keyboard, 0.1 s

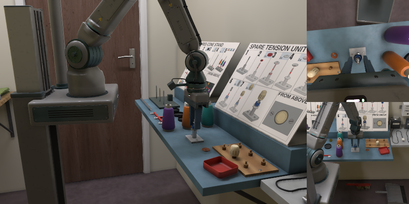R 144 304 865, -1 100 1, -24 -1 97, 34. Base. Camera 365, 0 25 97, 100 1 0

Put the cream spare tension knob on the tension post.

> r6
